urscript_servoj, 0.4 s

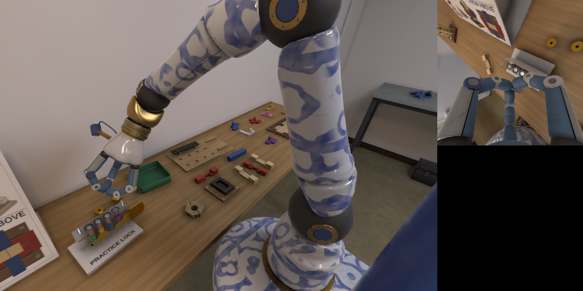R joints -34 14 -15 116 52 52 75, 413 290 158, -4 60 -80, 2 -80 -60, 5, tips 0 -6 132, 12 6 132, -11 5 132. Torso joints 516. Base. Camera -22 335 529, 63 -56 -54, -64 -77 5
servoj([-0.6008, 0.2433, -0.2618, 2.0173, 0.9084, 0.9122, 1.3046])
rq_move(246)
set_thumb([0.000, -0.006, 0.132])
set_index([0.012, 0.006, 0.132])
set_middle([-0.011, 0.005, 0.132])
set_torso([0.516])
set_base([0.000, 0.000, 0.0000])

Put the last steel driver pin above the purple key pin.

servoj([-0.3551, 0.4421, -0.2171, 2.1852, 1.5010, 1.2254, 0.5805])
rq_move(255)
set_thumb([0.000, -0.005, 0.131])
set_index([0.008, 0.005, 0.130])
set_middle([-0.006, 0.005, 0.129])
